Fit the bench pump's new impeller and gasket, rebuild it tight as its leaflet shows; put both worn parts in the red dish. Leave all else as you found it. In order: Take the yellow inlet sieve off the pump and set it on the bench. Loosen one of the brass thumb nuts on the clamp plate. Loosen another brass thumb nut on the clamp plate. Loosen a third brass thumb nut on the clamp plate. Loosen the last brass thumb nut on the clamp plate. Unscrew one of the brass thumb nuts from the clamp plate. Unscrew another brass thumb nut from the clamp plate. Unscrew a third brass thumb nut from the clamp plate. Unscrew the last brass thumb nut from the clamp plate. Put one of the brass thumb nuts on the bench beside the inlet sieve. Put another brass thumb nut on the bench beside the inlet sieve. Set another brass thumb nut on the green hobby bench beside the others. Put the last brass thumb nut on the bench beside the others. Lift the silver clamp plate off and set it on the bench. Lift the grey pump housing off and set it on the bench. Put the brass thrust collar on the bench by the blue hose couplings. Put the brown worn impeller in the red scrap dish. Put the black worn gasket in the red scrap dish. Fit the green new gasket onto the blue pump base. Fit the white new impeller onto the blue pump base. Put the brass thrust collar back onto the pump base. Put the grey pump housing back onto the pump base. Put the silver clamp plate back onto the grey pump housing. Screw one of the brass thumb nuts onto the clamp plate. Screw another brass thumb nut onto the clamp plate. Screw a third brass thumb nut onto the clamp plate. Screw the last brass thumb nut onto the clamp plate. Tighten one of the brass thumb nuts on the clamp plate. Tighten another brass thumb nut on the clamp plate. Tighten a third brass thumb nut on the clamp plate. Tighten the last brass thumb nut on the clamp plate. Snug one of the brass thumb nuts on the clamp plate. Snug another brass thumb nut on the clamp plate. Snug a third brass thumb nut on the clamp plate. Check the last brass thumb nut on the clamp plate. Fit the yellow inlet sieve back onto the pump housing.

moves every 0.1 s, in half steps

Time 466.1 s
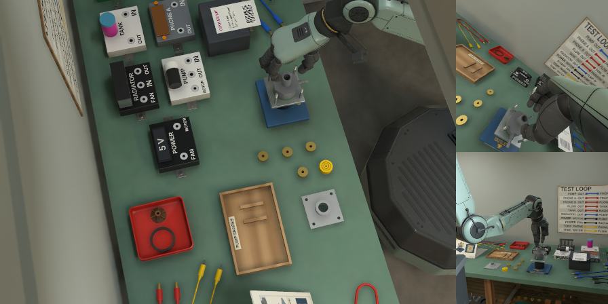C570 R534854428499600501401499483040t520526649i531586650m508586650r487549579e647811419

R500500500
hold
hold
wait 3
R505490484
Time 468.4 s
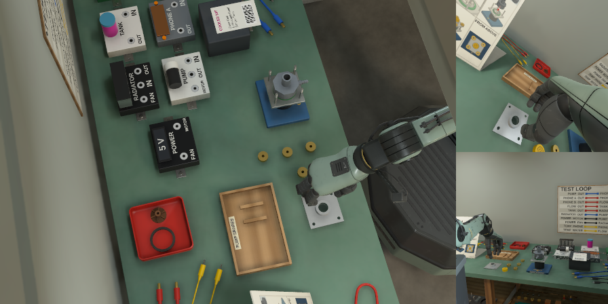C570 R554878359500600501401500484040t520526649i531586650m508586650r487549579e661814406

R506530478
R503516490
R502504498498500500500
hold
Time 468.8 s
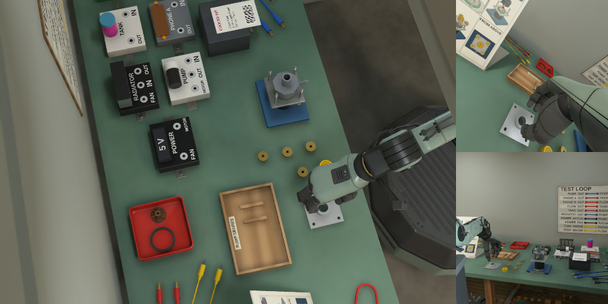C570 R555881357500600500401500484040t520526649i531586650m508586650r487549579e660814406

R500500502
hold
hold
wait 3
R500516500
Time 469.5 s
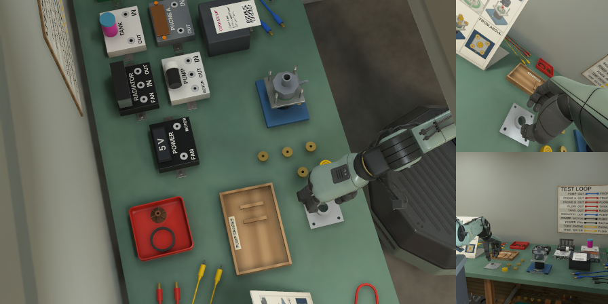C570 R555881357500600500401500484040t520526649i531586650m508586650r487549579e660814406

R500532500
R500536500
R500536500
R500530500
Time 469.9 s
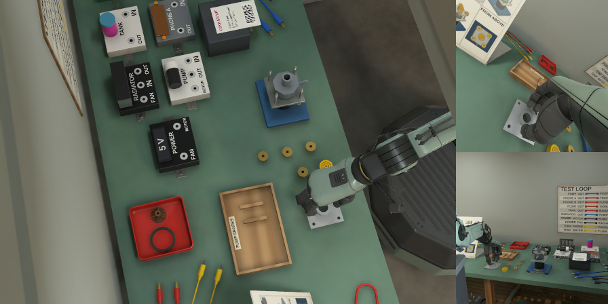C570 R555889357500600500401500484040t520526649i531586650m508586650r487549579e659813405

R500520500
R500508500
hold
hold
